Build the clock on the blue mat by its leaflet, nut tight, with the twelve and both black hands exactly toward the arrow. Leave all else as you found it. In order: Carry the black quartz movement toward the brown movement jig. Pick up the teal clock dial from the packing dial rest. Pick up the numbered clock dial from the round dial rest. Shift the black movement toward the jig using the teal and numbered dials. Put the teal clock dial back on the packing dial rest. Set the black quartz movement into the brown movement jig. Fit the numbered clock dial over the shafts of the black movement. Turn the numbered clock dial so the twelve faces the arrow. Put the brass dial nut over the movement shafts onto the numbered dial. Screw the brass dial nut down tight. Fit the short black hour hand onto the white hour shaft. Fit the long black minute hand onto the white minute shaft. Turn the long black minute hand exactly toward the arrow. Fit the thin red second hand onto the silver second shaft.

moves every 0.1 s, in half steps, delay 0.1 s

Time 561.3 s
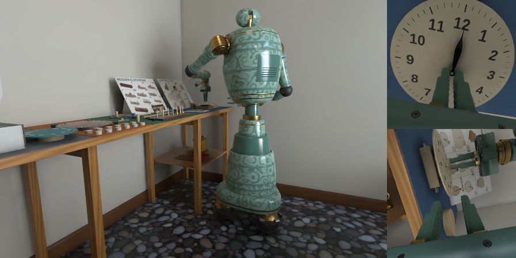C509 R576530775404507529493400502030e675508706 L530529781500600500551500586008e500469715

hold
hold
L500504498
L501510496
L501510496
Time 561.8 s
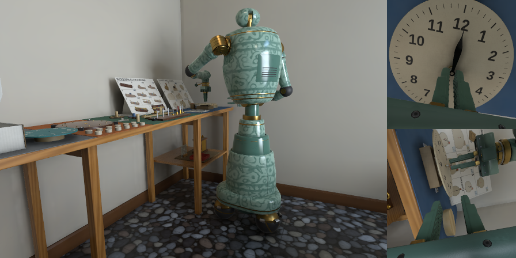C509 R576530775404507529493400502030e675508706 L530530781500600500551500586008e500469715

L500508498
L498506500
L500504500
L500502500
L500500500500500500505
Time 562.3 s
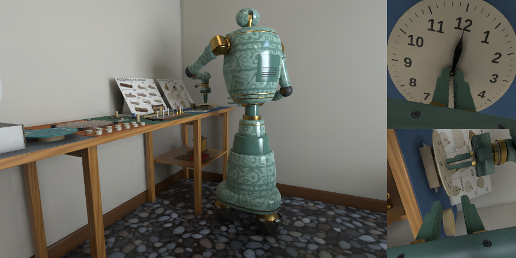C509 R576530775404507529493400502030e675508706 L530532781500600500551500586008e500470715

hold
hold
hold
hold
hold
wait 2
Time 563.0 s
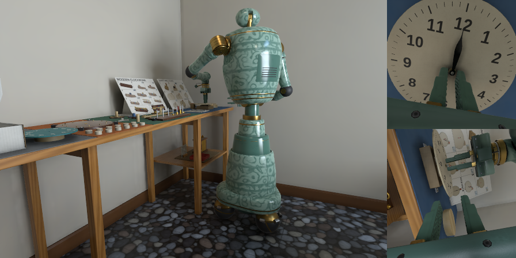C509 R576530775404507529493400502030e675508706 L530532781500600500551500586013e500470715

hold
L498494501
L495488503
L496488501
hold
hold
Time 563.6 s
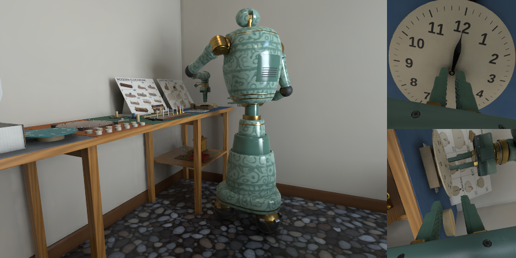C509 R576530775404507529493400502030e675508706 L529530781500600500551500586013e499469715

L502500500500500500494
hold
hold
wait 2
L500504498
L500508498
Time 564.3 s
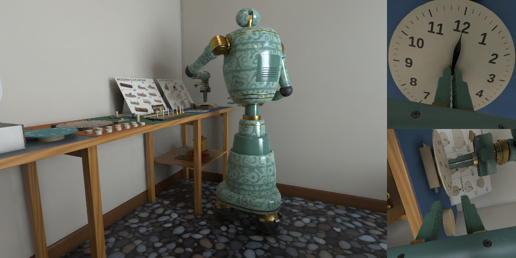C509 R576530775404507529493400502030e675508706 L529531781500600500551500586005e500469715

L500508500
L500508500
L500510500
L500514500
L498518500
